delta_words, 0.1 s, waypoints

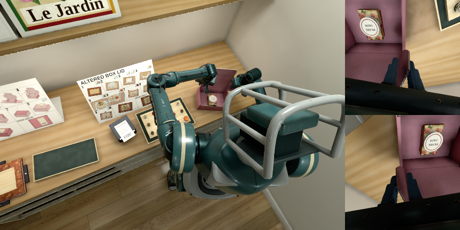R 480 901 606, -6 96 27, -99 -1 -16, 20. L 275 901 614, 6 96 27, -97 0 25, 20. Base. Camera 1063, 9 91 40, 100 -9 0

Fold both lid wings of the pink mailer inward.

R right 14 up 19 near 2 tipaway 3 ccw 9 tipleft 1 open 12 L left 14 up 19 near 1 tipaway 3 cw 10 tipright 1 open 12 B500500500
